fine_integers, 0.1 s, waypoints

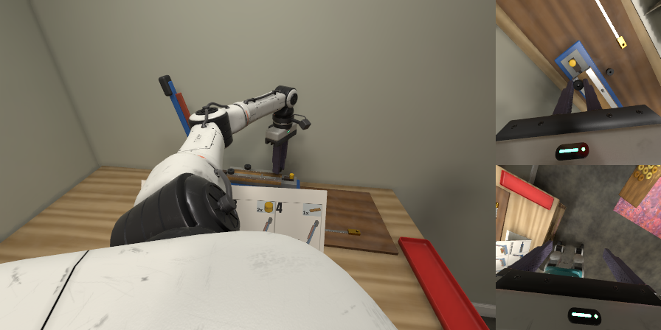R 435 -72 460, 0 0 -100, 0 -100 0, 128. L 321 738 126, 0 0 -100, -75 -66 0, 25. Base. Head 80 32. Camera 86 88 566, 15 83 -53, 98 -18 0
43454,-7214,46013,-31410,2,-3,12800,32069,73786,12631,28594,-12954,-13,2461,0,0,0,13888,5596

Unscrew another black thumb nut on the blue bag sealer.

43428,-7294,45996,-31414,2,0,12800,32121,73918,12591,30829,-6340,-37,3461,-11,-9,0,13817,5575
